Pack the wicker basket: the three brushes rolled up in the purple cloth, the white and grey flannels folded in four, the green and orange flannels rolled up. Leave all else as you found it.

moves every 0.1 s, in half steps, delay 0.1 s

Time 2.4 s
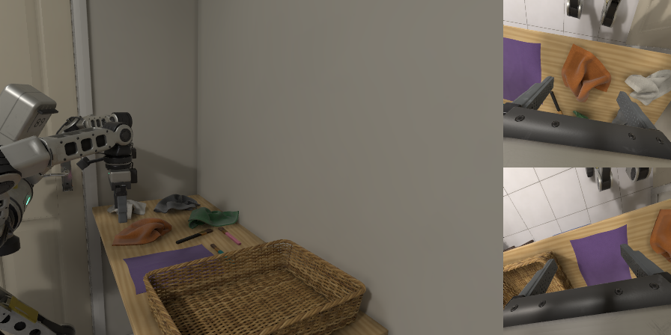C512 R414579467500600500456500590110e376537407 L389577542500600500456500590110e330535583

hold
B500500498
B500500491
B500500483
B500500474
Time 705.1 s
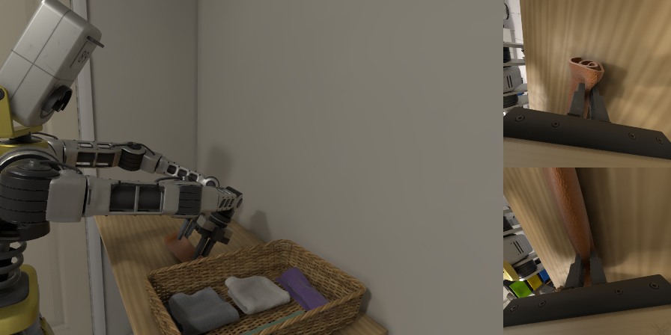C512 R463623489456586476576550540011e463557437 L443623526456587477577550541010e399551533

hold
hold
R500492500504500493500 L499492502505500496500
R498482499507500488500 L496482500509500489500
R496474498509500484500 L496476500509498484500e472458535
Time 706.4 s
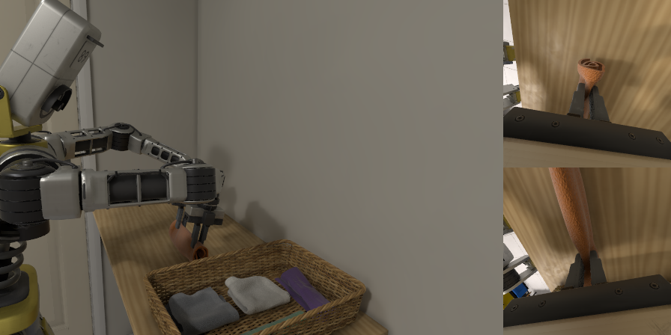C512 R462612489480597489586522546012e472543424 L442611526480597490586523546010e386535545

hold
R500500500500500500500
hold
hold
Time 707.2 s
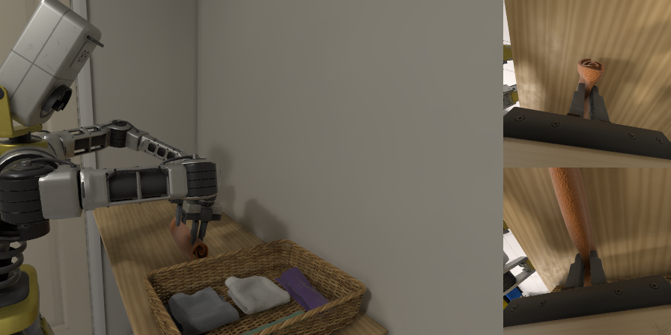C512 R462610489484598491587518546012e473541423 L442609526484598492587518547010e384534546

hold
hold
hold
hold
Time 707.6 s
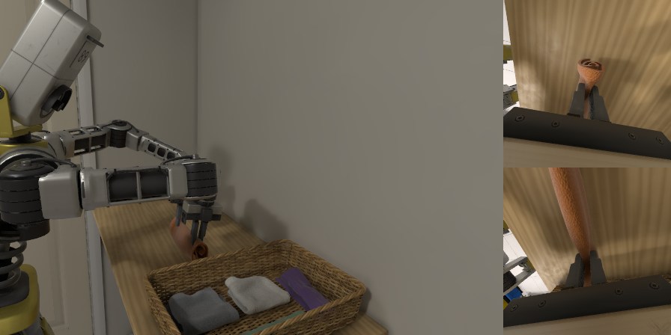C512 R462610489484598491587518546012e473541423 L442609526484598492587518547010e384534546

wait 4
R502484505502506496500 L506484510502506496500
R500468512506510494500 L513468518504512493500
R499460513505514491500 L517462523503514490500e498480499
R499462513504516493500e496470503 L519464524503516490500e496476498
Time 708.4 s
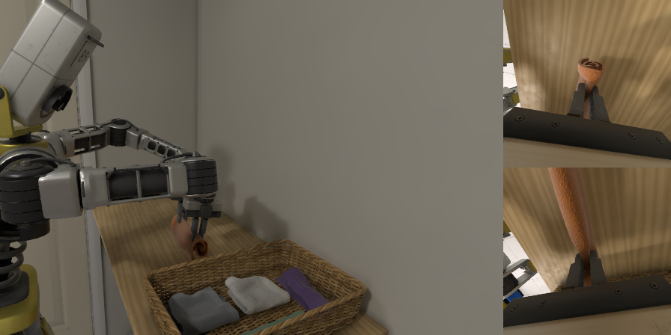C512 R462606490486599494589515543012e473539423 L444606528486599494589516543010e384532546

R498466517504516493500 L520466525505518491500e499482497
R498466517503516490500 L522466526505518491500
R499468518503518490500 L522468526502518492500
R498470520502518492500 L524470527503518490500
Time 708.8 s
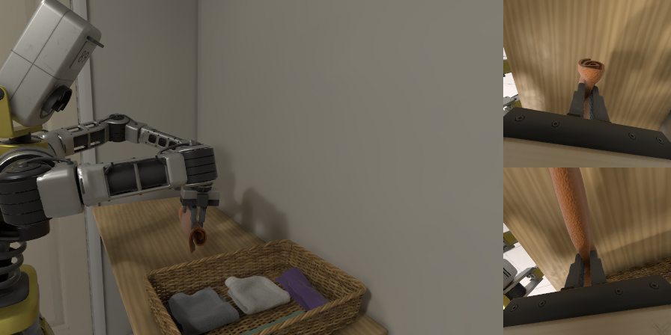C512 R462598493492600498594509533012e472533424 L448598533491600498594509532010e383528546

R498472520502518492500 L524472527503520490500
R498472520503518490500 L524472527503520490500
R497472521501520489500 L524474527501520489500
R496474523500520491500 L524476527501520489500
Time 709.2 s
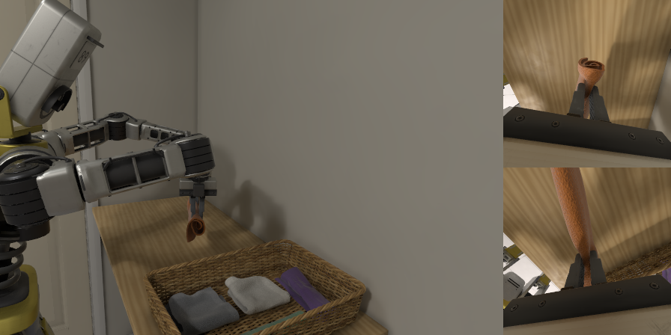C512 R461592498498600500598502520011e470529426 L453592539498600500598502519010e383527545

R498478524501520489500 L524478527501520489500
R498480524501520489500 L527478526501520489500
R498482524501520489500 L528482524501520489500
R498484524500520491500 L527486526501520489500e507498495
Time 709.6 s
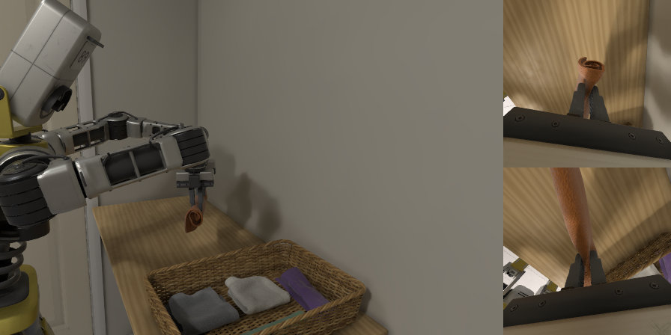C512 R461587503506600501600494505011e466525431 L459587545505600500600495504010e384527545

R497488526499520490500 L527488526500520488500
R498490524500520488500 L524488522500520488500
R498494515 L516496513
R500498504501504498500
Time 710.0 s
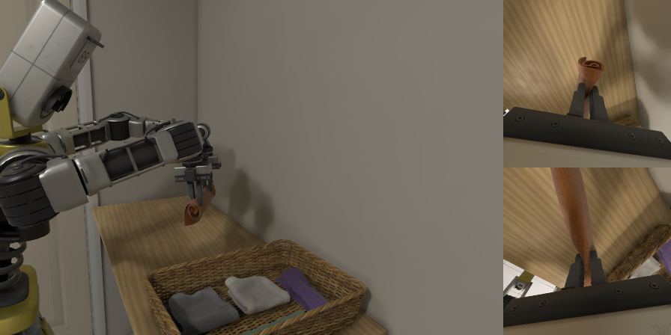C512 R460584508513599499599487490011e461523437 L464584550513599499599487490010e385528544

R500500500 L500500500500502500500
hold
hold
hold
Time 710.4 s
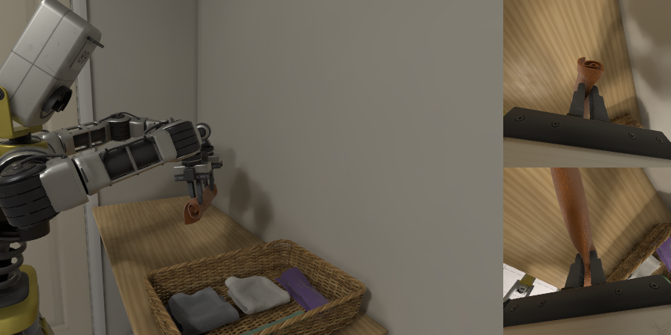C512 R460584509514599499598486488011e460523438 L465584551514599498598486488010e386528544

B500500499
B500500493
B500500483
B500500473
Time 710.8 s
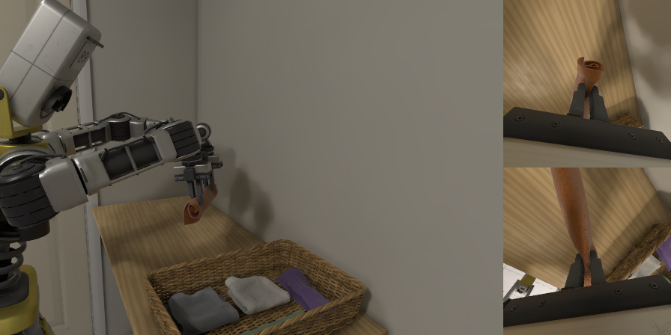C512 R461584508514599499598486488011e460523437 L466584550514599498598486488010e386528544

R502500496 L504500497 B500500463
B500500453
B500500445
L501500498 B500500438
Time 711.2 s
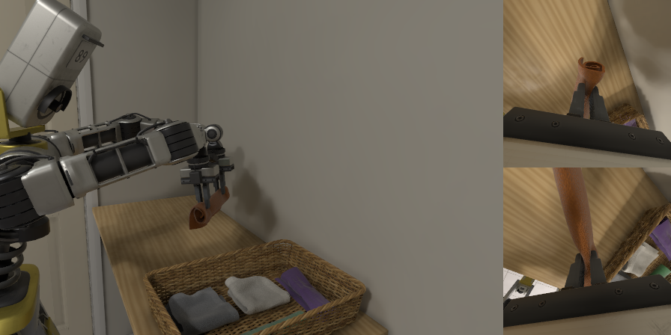C512 R468584497514599498596486477011e460523427 L478584538513599497596486477010e399528541

R501500498 B500500432
R501500498500502500500 B500500427
L501500498 B500500423
B500500421
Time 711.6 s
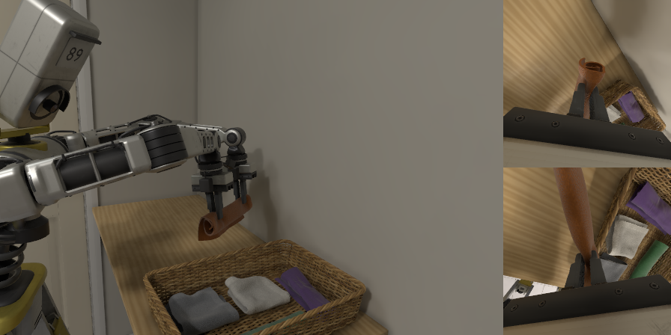C512 R480584474513599495590486458011e458523407 L498584512512599494590486458010e420528531

B500500421
B500500422
B500500424
B500500428
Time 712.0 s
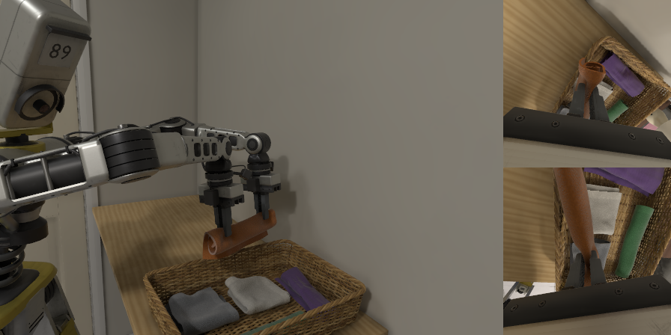C512 R487584445511599492577486437011e449523385 L513584478511599491577486438010e443528515

B500500433
B500500439
B500500446
L501498503 B500500454
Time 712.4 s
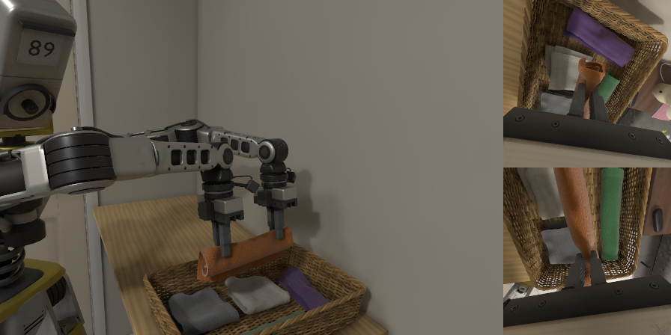C512 R487584420509599490562486423011e438523369 L520584446509599489562486423010e458528497

B500500464
L501500503 B500500474
R501500503 B500500484
R500500504 L500500504
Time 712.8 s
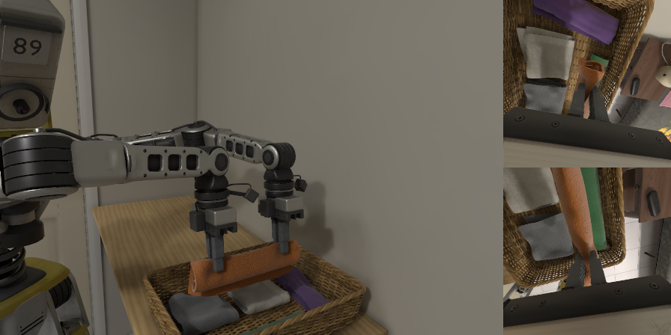C512 R485584405508599489553486416011e430523361 L521584428507599488553486416010e465528485

hold
hold
hold
hold
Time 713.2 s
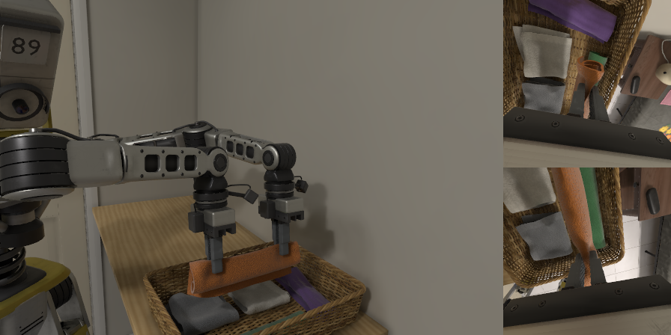C512 R485584405508599489552486416011e430523360 L521584427507599488552486416010e466528485

R500500500
R500506500 L500506500
R501526498498502499500 L502526496498502499500
R503544495496502498500 L503544495496502498500
R503552495495500497500 L504552493495502497500
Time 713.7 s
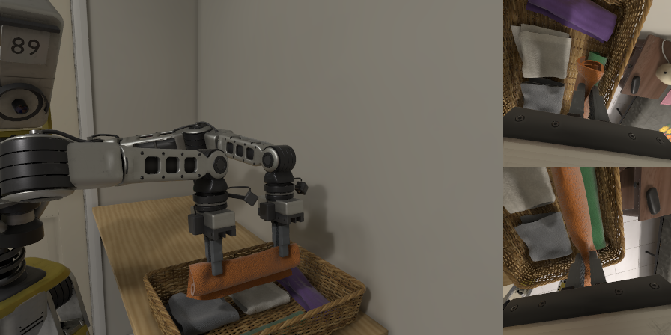C512 R485586405508599488552486416011e430524360 L521586427508599488552486416010e466529485

R503552495495500497500 L504550493496502495500
R503550495496502498500 L503550495496502495500
R503550495496502498500 L503550495
R503550495495502497500 L504550493496502498500e503522495
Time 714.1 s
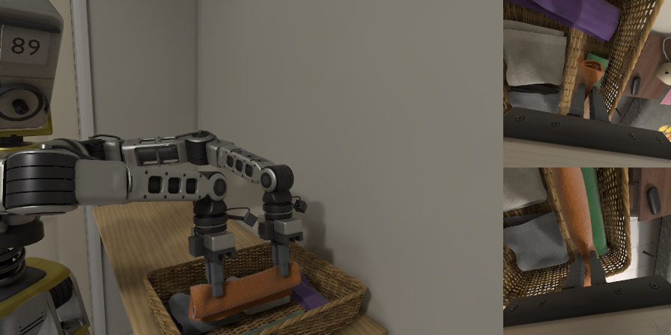C512 R486598404510598485551482416011e431529361 L521597425510598485551482416010e467535486

R503546495 L504546493495502497500e501516498
R502534496 L502536496e499514502
R501526498 L500524500
R500520500498500499500 L500520500
